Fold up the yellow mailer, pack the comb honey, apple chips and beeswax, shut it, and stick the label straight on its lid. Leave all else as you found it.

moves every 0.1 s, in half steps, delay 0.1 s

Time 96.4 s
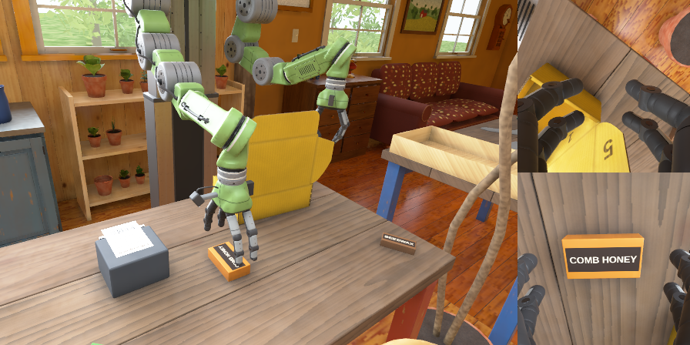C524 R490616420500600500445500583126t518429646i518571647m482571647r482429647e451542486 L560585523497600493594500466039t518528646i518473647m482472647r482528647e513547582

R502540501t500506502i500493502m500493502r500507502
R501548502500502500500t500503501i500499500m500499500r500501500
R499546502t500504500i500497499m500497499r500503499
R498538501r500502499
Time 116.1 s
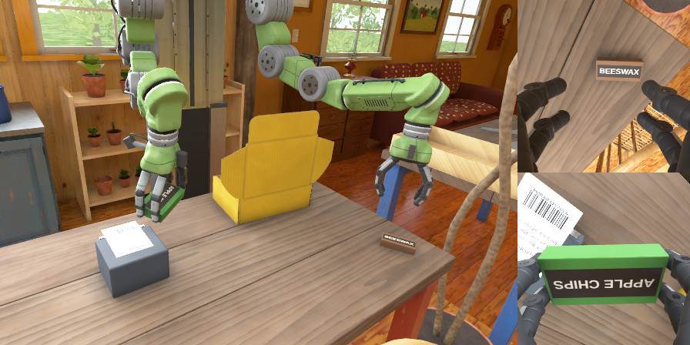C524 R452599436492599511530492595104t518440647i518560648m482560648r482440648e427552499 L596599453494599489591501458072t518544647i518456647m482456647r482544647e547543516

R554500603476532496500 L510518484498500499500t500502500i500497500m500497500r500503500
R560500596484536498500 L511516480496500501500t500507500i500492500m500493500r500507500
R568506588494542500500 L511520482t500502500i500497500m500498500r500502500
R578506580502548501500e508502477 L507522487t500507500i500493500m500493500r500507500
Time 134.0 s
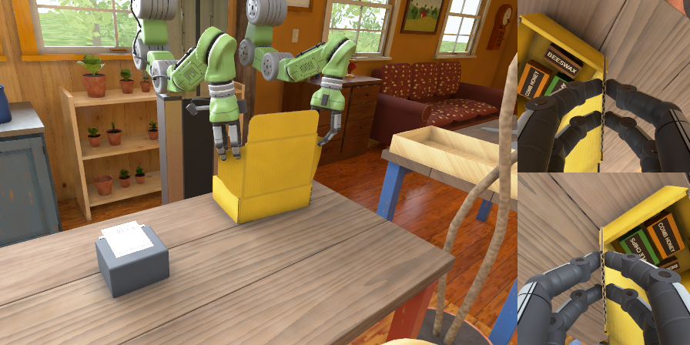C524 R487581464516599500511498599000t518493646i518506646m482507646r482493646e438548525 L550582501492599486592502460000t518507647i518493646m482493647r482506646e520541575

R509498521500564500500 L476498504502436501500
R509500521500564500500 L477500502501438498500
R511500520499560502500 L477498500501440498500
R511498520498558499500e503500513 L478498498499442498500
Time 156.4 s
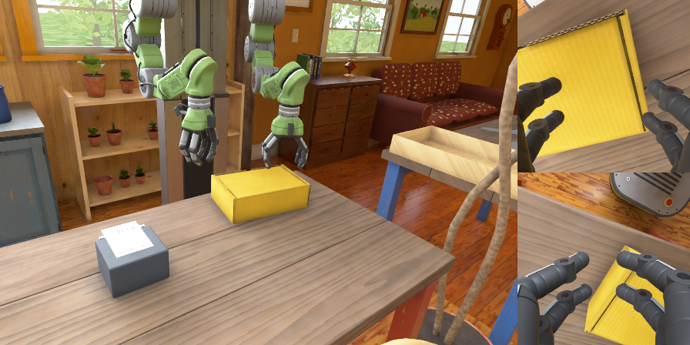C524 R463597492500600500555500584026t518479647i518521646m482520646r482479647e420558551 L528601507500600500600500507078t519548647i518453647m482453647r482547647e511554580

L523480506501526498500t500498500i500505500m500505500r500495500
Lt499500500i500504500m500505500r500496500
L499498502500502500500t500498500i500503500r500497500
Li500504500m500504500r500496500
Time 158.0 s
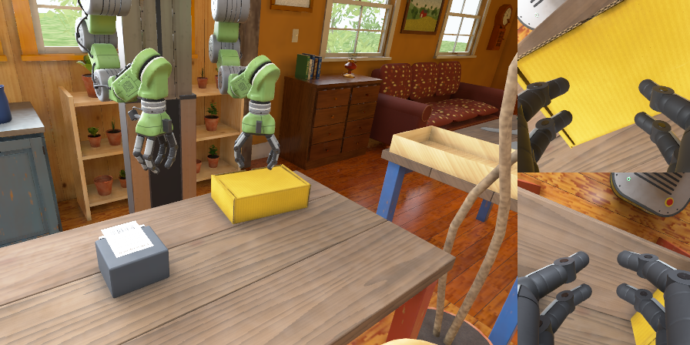C524 R435597474500600500551500586026t518479647i518521646m482521646r482479647e391558533 L502599493500600500600500499066t519541647i518459647m482460646r482541646e482554565

B498439510
B498442510
B498446510
B498451509
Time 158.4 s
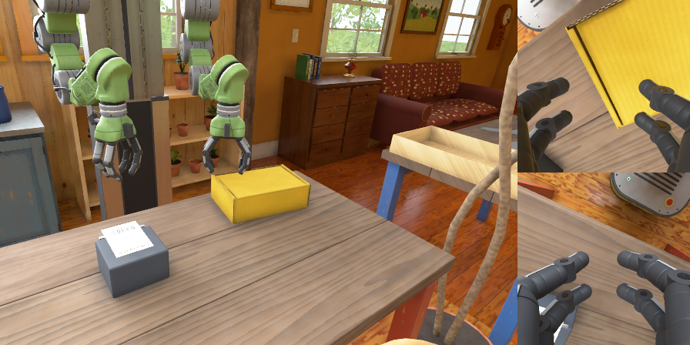C524 R413598459500600500547500588026t518479647i518521646m482521646r482479647e365558515 L479599480500600500600500503066t519541647i518459647m482460646r482541646e454554551

B499457508
B499465506
B499473505
B499482503
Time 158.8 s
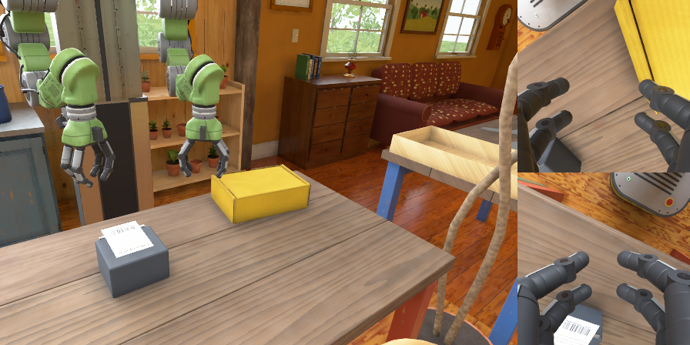C524 R402598452500600500546500589026t518479647i518521646m482521646r482479647e354558507 L468599474500600500600500505066t519541647i518459647m482460646r482541646e443554545

B500491501
hold
hold
hold
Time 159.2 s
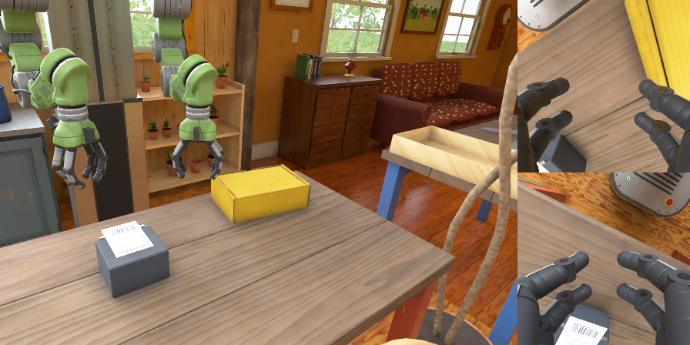C524 R400597450500600500546500589026t518479647i518521646m482521646r482479647e350558504 L466599472500600500600500505066t519541647i518459647m482460646r482541646e439554542

hold
hold
R501500498488490499500
R509502498476478498500
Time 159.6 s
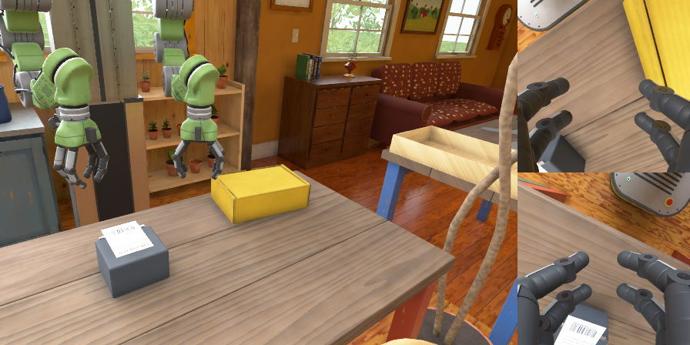C524 R400597450500600499545501589026t518479647i518521646m482521646r482479647e350558504 L466599472500600500600500505066t519541647i518459647m482460646r482541646e439554542

R516502500466468497500
R519502499457462497500
R519502497455460497500
R519504497456460495500
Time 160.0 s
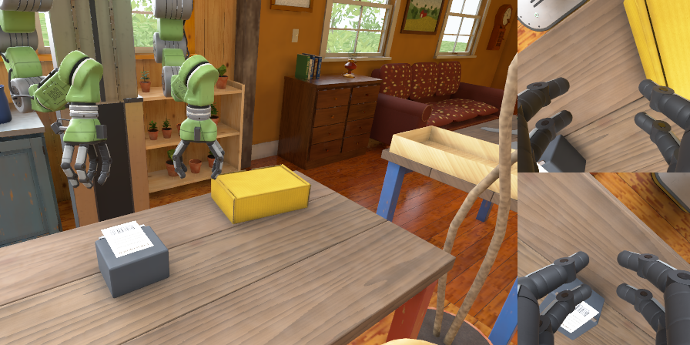C524 R404598448505596472521526594026t518479647i518521646m482521646r482479647e344563509 L466599472500600500600500505066t519541647i518459647m482460646r482541646e439554542

R518506496456460495500
R518506494456460495500
R520506493453458496500
R521510489453458496500
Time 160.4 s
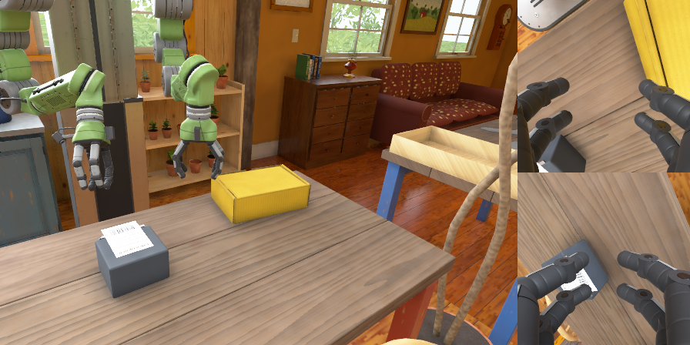C524 R409599446521582446495556583026t518479647i518521646m482521646r482479647e331566514 L466599472500600500600500505066t519541647i518459647m482460646r482541646e439554542

R522512487454460494500
R522514487456460495500
R522522485458462495500
R522530481464468497500
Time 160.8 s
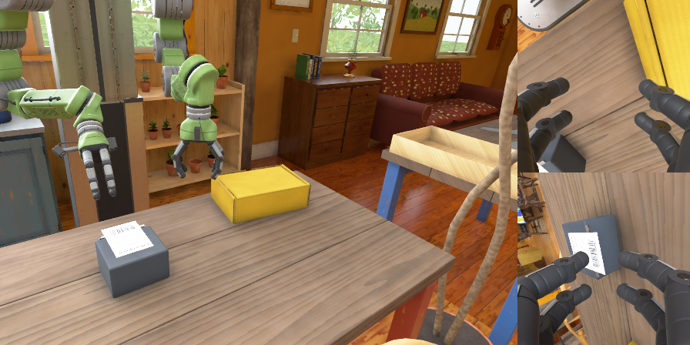C524 R414601443542560432475580555026t518479647i518521646m482521646r482479647e319565517 L466599472500600500600500505066t519541647i518459647m482460646r482541646e439554542

R520546478478480498500
R516554477
R510538484
hold
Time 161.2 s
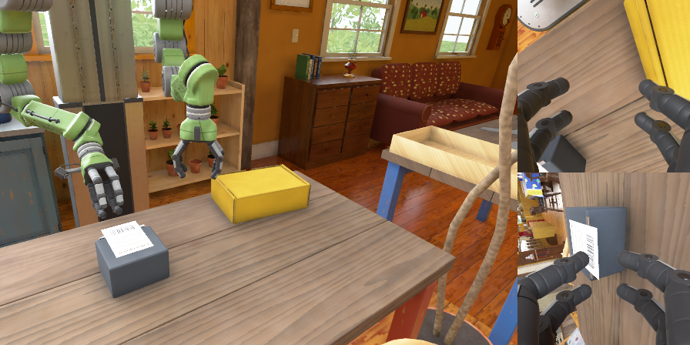C524 R419610438551550430471587540026t518479647i518521646m482521646r482479647e321567520 L466599472500600500600500505066t519541647i518459647m482460646r482541646e439554542

hold
hold
R504504493
R510508484t500502500i500498500m500498500r500502500
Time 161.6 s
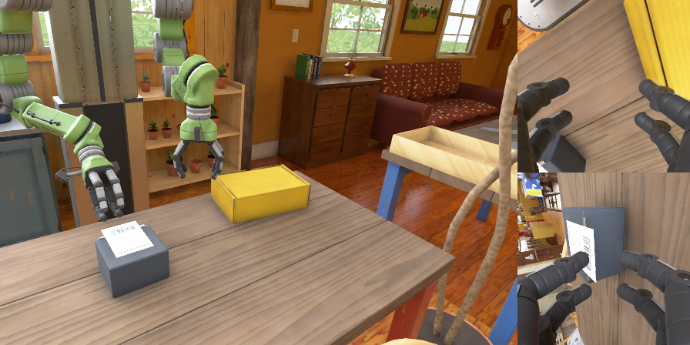C524 R419611438551550430471587540026t518479647i518521646m482521646r482479647e322568520 L466599472500600500600500505066t519541647i518459647m482460646r482541646e439554542

R519510476t500504499i500496499m500496499r500505499
R522510473t500502500i500499500m500499500r500502500
R523506469t500501500i500499500m500499500r500502500
R523504469t500504499i500494499m500495499r500506498
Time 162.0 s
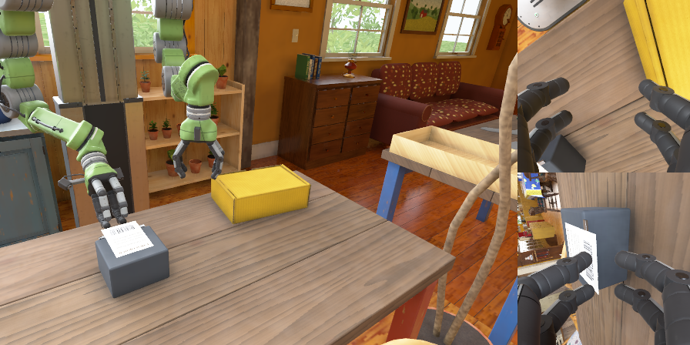C524 R424614431551550430471587540022t518482646i518519646m482519646r482482646e329571518 L466599472500600500600500505066t519541647i518459647m482460646r482541646e439554542

R519502474t500503500i500496501m500497501r500503500
R513500481t500502499i500497499m500497499r500503499
R507498489t500500501i500500501m500501501r500499501
Rt500501500i500498500m500498500r500502500
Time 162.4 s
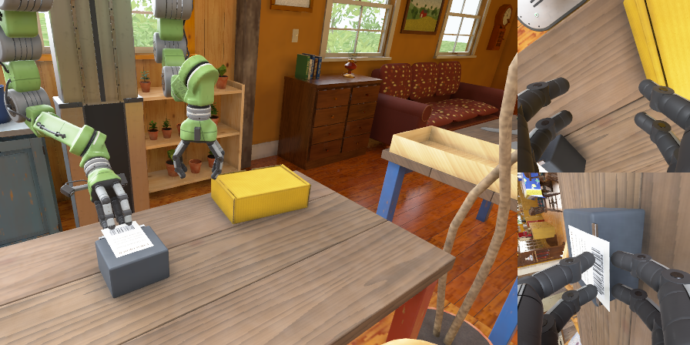C524 R427614426551550430471587540014t518485646i518515646m482515646r482486646e334572516 L466599472500600500600500505066t519541647i518459647m482460646r482541646e439554542

Rt500505499i500493498m500493498r500507498
Rt500503500i500498500m500497500r500502500
Rt500503501i500497501m500497501r500503501
Rt500503501i500498502m500499502
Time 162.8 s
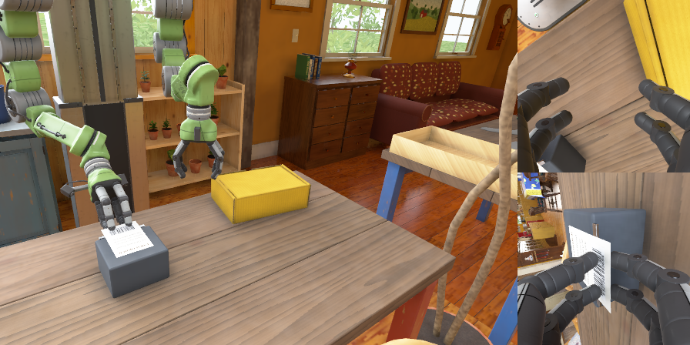C524 R427614426551550430470587540008t518488646i518511646m482512645r482489645e334572516 L466599472500600500600500505066t519541647i518459647m482460646r482541646e439554542

Rt500504501i500496501m500497501r500503501
Rt500505500i500495500m500495500r500505500
Rt500505500i500494500m500494500r500505500
Rt500502499i500497499m500498499r500502499
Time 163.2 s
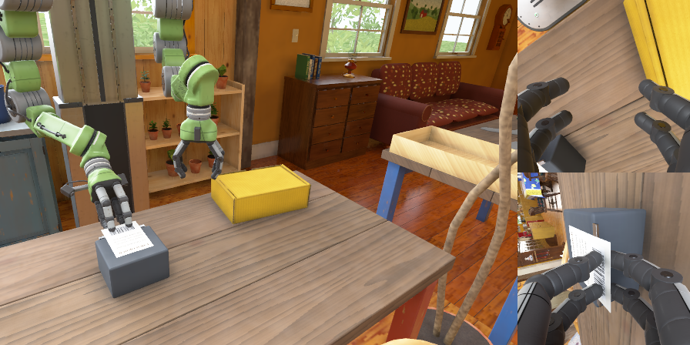C524 R427614426551550430470587540001t518492647i518509647m482509647r482491647e334572516 L466599472500600500600500505066t519541647i518459647m482460646r482541646e439554542

Rt500505497i500492496m500494497r500506497
Rt500508495i500488493m500489494r500511494
Rt500509496i500488494r500512494
hold
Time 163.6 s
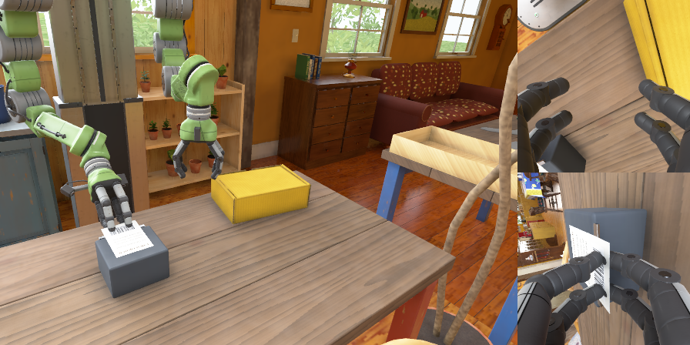C524 R428614426551550430471587540000t518493646i518506646m482506646r482493646e334572516 L466599472500600500600500505066t519541647i518459647m482460646r482541646e439554542

Ri500490495m500491496r500511495
hold
R499496502
R500492500
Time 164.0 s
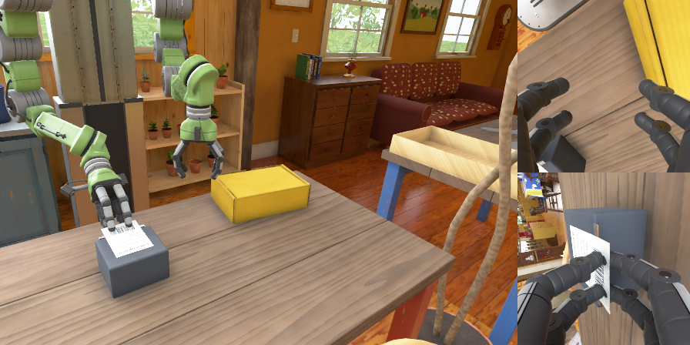C524 R428614426551550430471587540000t518493646i518506646m482506646r482493646e334572515 L466599472500600500600500505066t519541647i518459647m482460646r482541646e439554542

R502486499
R503482497
R505476495
R505474495
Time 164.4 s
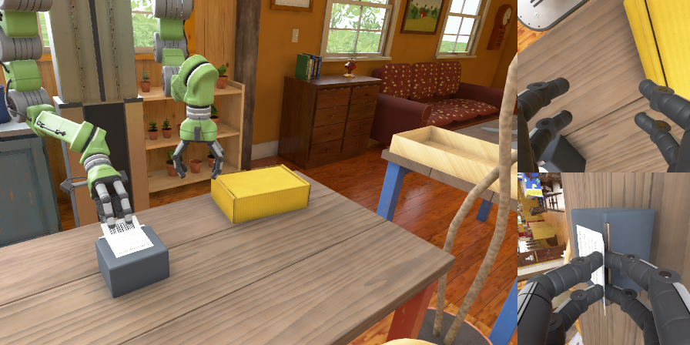C524 R428611425550550430470586541000t518494646i518506646m482506645r482493646e335572515 L466599472500600500600500505066t519541647i518459647m482460646r482541646e439554542

R505470495
R506470493
R506470493
R504472493
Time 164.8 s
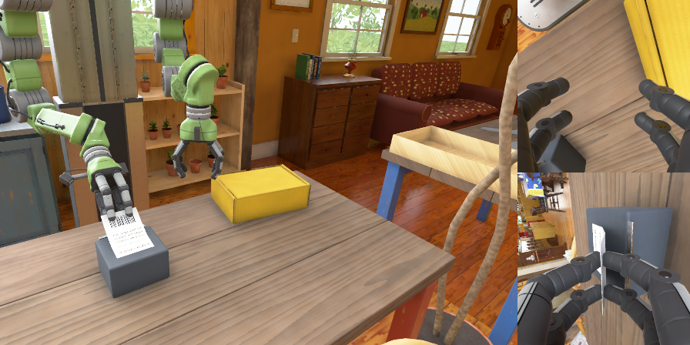C524 R429605424551550430470586541000t518494646i518505645m482505645r482493646e336572514 L466599472500600500600500505066t519541647i518459647m482460646r482541646e439554542

R504470493
R503468495
R499460504
R492452514
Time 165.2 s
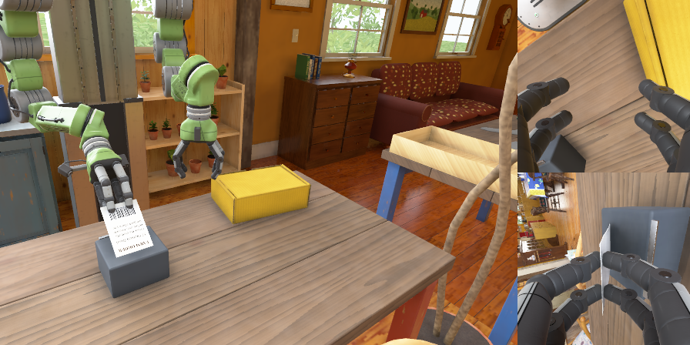C524 R430597422550550430470586541000t518494646i518505645m482505645r482493646e338571514 L466599472500600500600500505066t519541647i518459647m482460646r482541646e439554542

R480454530
R466464545
R461468554t500508496i500492497m500493497
R464470551
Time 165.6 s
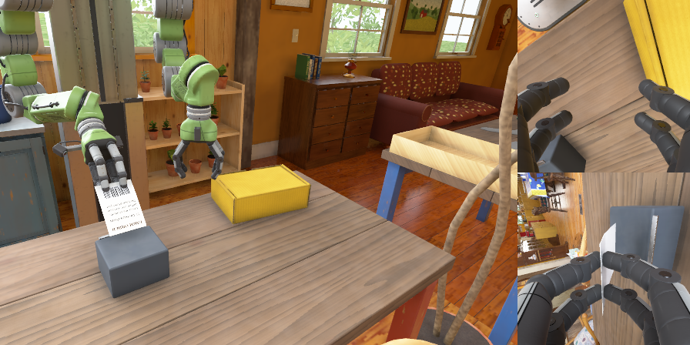C524 R424589431550550430470586541000t518494646i518505645m482506645r482493646e329568518 L466599472500600500600500505066t519541647i518459647m482460646r482541646e439554542

R477482531
R493494511
hold
hold
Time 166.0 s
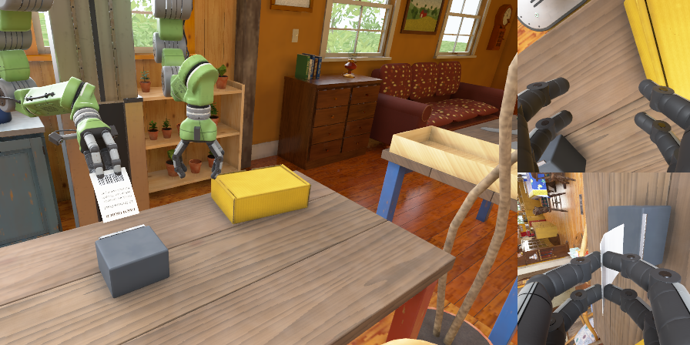C524 R421586435551550430471587540000t518494646i518506646m482506645r482493646e325566519 L466599472500600500600500505066t519541647i518459647m482460646r482541646e439554542

hold
B500501500
B500505499
B499512497
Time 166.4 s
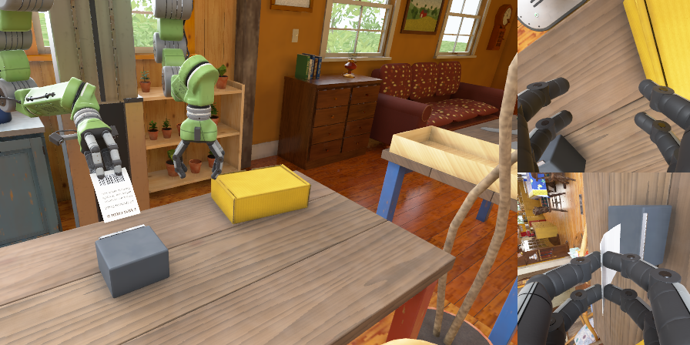C524 R421586435551550430471587541000t518494646i518506646m482506645r482493646e325566519 L466599472500600500600500505066t519541647i518459647m482460646r482541646e439554542

B499521496
B498530494
B498538492
B498545491
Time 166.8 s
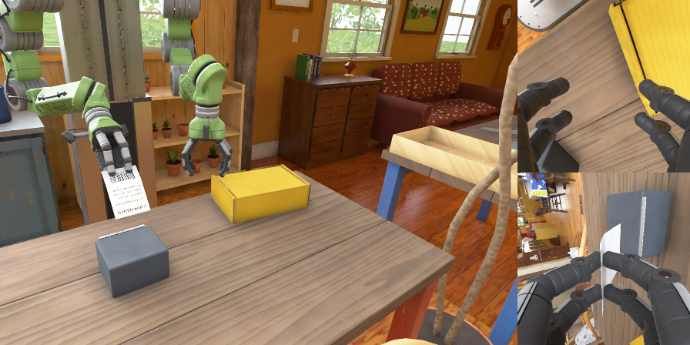C524 R429586442549550429471587541000t518494646i518506646m482506645r482493646e335566528 L474599479500600500600500503066t519541647i518459647m482460646r482541646e449554550

B497551490
B497556488
B497560487
B497562487
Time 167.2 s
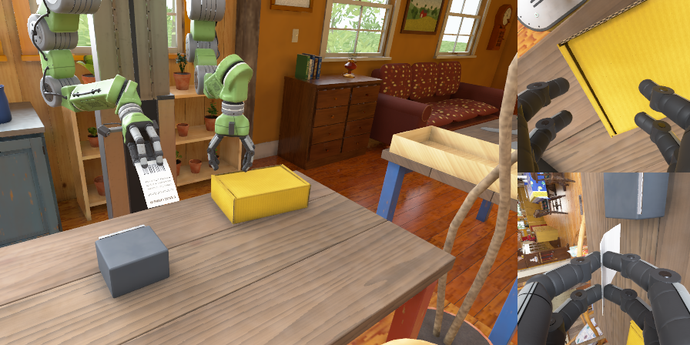C524 R442586454547550427473587542000t518494646i518506646m482506645r482493646e348566541 L489599489500600500600500500066t519541647i518459647m482460646r482541646e463554559

B497563487
B497564487
B497564487
B497562487
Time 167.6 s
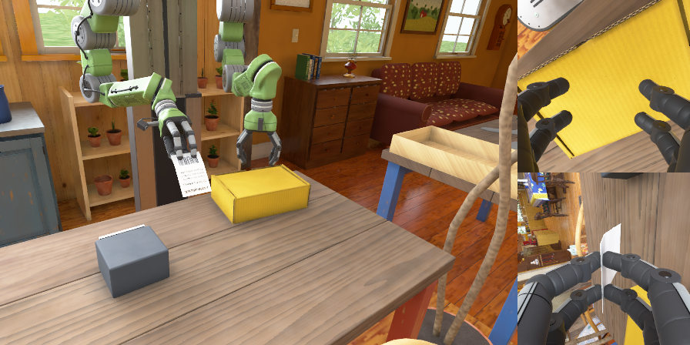C524 R461586469544550426474587543000t518494646i518506646m482506645r482493646e369566559 L508599502500600500600500496066t519541647i518459647m482460646r482541646e485554573

B497558488
B497553489
Rm500494498r500511495 B498547490
B498541491
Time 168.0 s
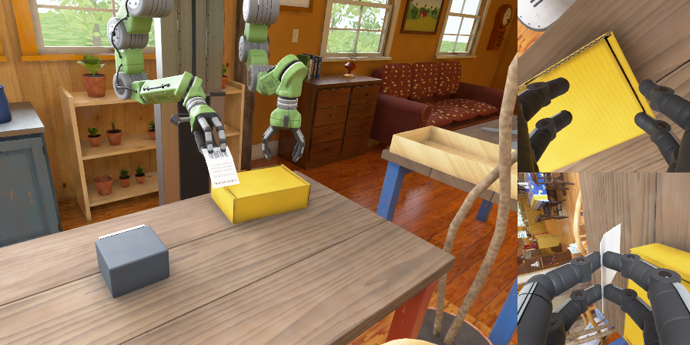C524 R480586483541550424476587544000t518494646i518506646m482506645r482493646e394566579 L529599514500600500600500492066t519541647i518459647m482460646r482541646e510554587

B498534493
B498526494
B499518496
B500509498
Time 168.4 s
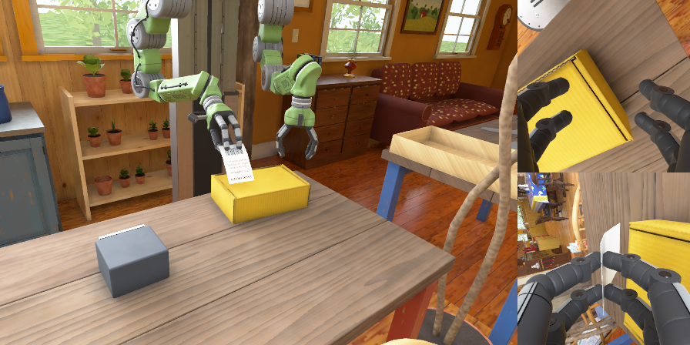C524 R488586489539550423477587544000t518494646i518506646m482506646r482494646e404566586 L537599519500600500600500490066t519541647i518459647m482460646r482541646e521554592

hold
hold
R520500520497500497500 L502500478503508513500t500497500i500503500m500503500r500497500 B500500500
R548500544491500496500 L509502457507516529500t500492500i500508500m500508500r500492500
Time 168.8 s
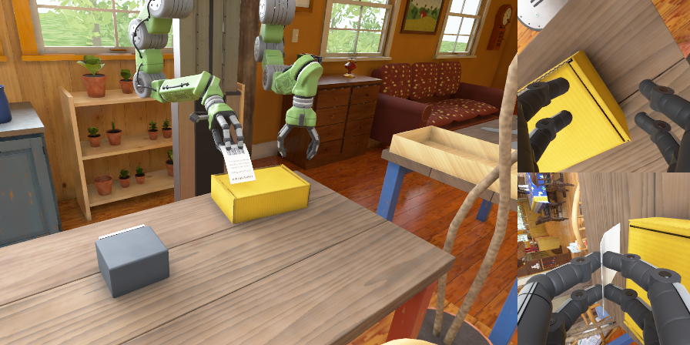C524 R488586489539550423477587544000t518494646i518506646m482506646r482494646e405566587 L537599519499600500599502489065t519541647i518459647m482460646r482541646e521554592

R573500562485500494500 L519506437510522542500t500488500i500512500m500512500r500488500
R584502567484500492500 L522506425510524548500t500488500i500512500m500512500r500488500
R566518540 L518502430507522545500t500487500i500512500m500512500r500488500
R537534510501498498500 L512500445505518535500t500487500i500512500m500512500r500488500
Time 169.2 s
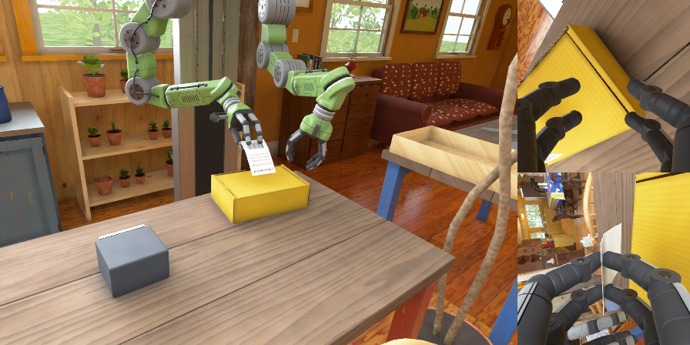C524 R505588502542539418482592535000t518494646i518506646m482506646r482494646e404570572 L540600503465593512589538474037t519526647i518473647m482473647r482527647e534544567

R513526499 L503498472501510519500t500487500i500512500m500512500r500488500
Lt500494500i500512500m500512500r500488500
Lt500494500i500505500m500505500r500495500
Li500506500m500505500r500495500
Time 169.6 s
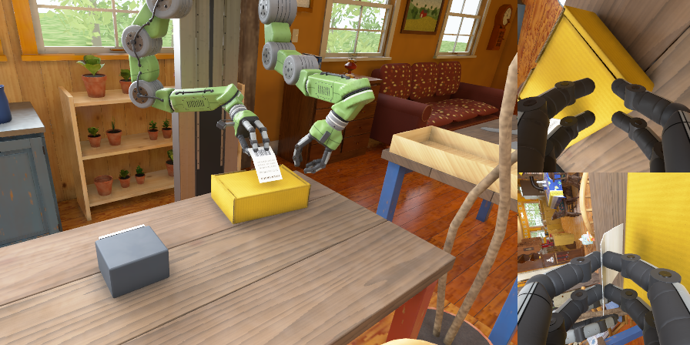C524 R507591501542540419482592536000t518494646i518506646m482506646r482494646e405570572 L541600499457589515584545470013t519514647i518485647m482485647r482515647e538540561

L500500500t500496498i500504498m500504498r500496498
R503510495500502500500 L482500483t500499500i500501500m500501500r500499500
R507522489498504499500 L453500465500502500500t500498499i500503499m500503499r500498499
R504530493 L433502456t500493498i500509497m500509497r500491497
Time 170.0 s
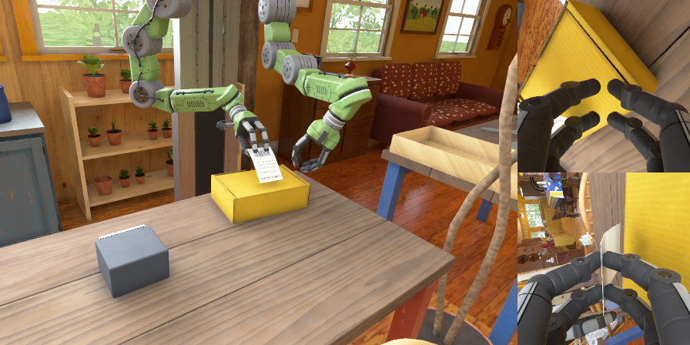C524 R507593501542540418482592536000t518494646i518506646m482506646r482494646e406571572 L537600497457589515584545470006t519511646i518489646m482489646r482512646e537541560

R498530501502502501500 L423504453t500488495i500516493m500516493r500484493
R494530509511500505500 L420510456t500502501i500498501m500498501r500501501
R493528513520500509500 L416516459
R495526513527500513500 L429526471
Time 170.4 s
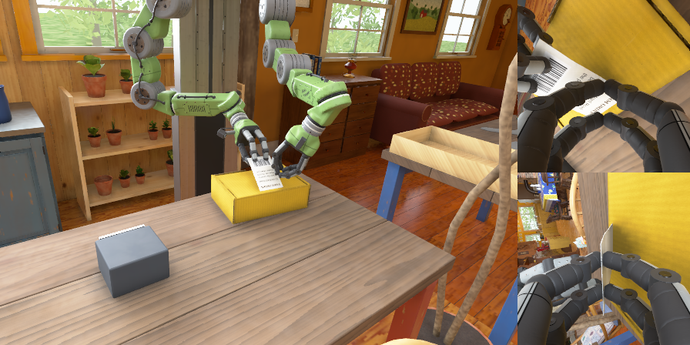C524 R506601501539547421479588543000t518494646i518506646m482506646r482494646e408571572 L518603485458589516584545469001t519509646i518491646m482492645r482509645e529539551

R496524509533500517500t500509495i500493497r500511494 L448532484r500502501
R498518508536500520500 L469532498
R500512506536500520500 L488524505
R501508502533500517500 L496520507
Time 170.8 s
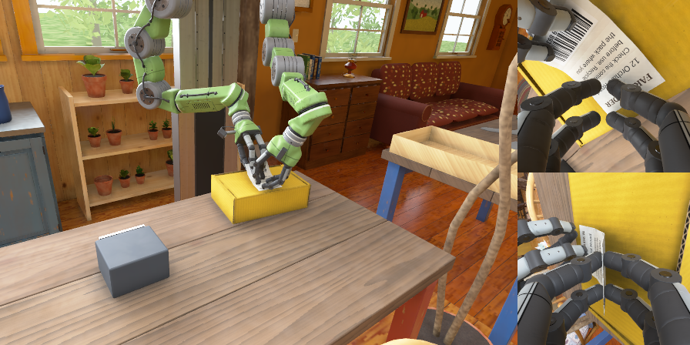C524 R505605503532568434470573561000t518494646i518506646m482506646r482494646e412571572 L511609483458589516584545469004t519510646i518490646m482490646r482510646e526541549

R502504501529500514500t500507496r500510495 L499518504
R502502501518500509500t500503499i500497499m500497499r500504498 L499518504t500503501
R502498499507500504500t500499500i500501500m500500499r500499500
R501498498t500499500m500501500r500499500 Lt500507503r500506503
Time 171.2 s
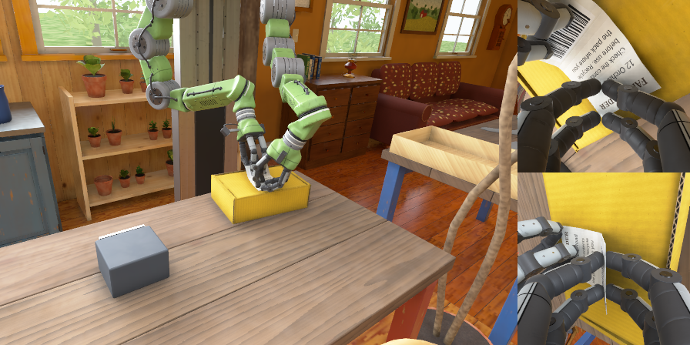C524 R506607503526581447464559573000t519494646i518507646m482507646r482493646e422571570 L511611483458590514584545469000t519505644i518490646m482490646r482506644e526542549

R500496500t500501500i500499500m500499500r500501500 Lt499509504r500507503
R498496501t500499500i500501500m500501500r500500499 Lt499510505r500508504
R498496501t500498500i500502500m500502500r500498500 Lt499511505r500509504
R498498501t500491500i500508500m500508500r500492500 Lt499512505r500510504
